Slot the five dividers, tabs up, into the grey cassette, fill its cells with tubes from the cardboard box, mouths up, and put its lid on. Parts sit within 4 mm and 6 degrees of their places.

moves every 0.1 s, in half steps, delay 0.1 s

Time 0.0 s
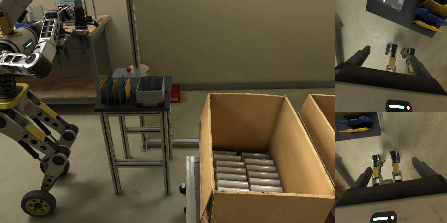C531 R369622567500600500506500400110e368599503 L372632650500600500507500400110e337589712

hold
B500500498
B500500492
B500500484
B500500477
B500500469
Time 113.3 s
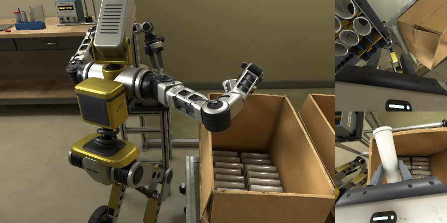C531 R560649521478578559596507527041e534618429 L488641587525590463556456430053e403603612

R425464554510460492500 L602476418466506474500e566534493
R444472539507470495500 L600476418466506476504e571538488
R465482524504482499500 L600474418466506476500e574542483
R481492513502492498500 L599474420466506474500e575544477
L597474424466506474500e572544470
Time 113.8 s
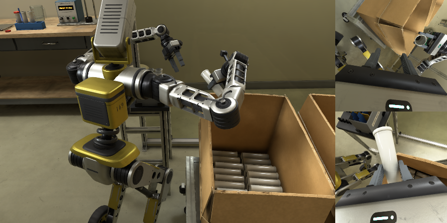C531 R546643531467576556587501550041e541619434 L513635567539568438540427444057e419611609

R500498502500498500500 L589476431470506476500
L573482444475504481500
L552486458482502487506
L530492477489500492500
L516496489495500495496
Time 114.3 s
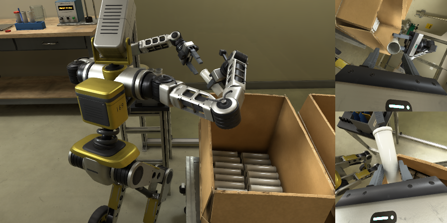C531 R546642531467576556586500551041e542620434 L533629551545545423523411462063e437621600

L507498495
hold
hold
hold
hold
L509512481498500500503
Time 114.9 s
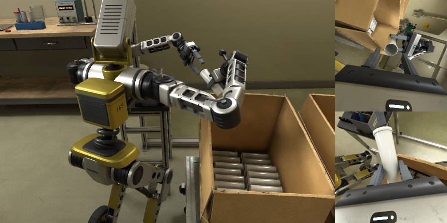C531 R546642531467576556586500551041e542620434 L534629551546543422522410463059e439622599

L517522460496500497495
L519522459
L516516468500500500495
L509510481
L503504492500500500479
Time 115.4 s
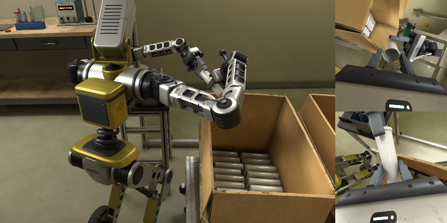C531 R546642531467576556586500551041e542620434 L538634542547542422521409464049e443625595

hold
hold
hold
R500500500500500500517
hold
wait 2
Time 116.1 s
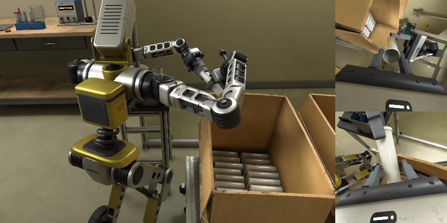C531 R546642531467576556586500551058e542620434 L539634542547541422521409464041e443625595

R501502496 L499498504
R511510482 L491490517e488490510
R525522462500502500500 L480480535502498500500e476480522
R547534439500510502500 L462470554507498505500
R568542427495522505500 L447462568512498510500
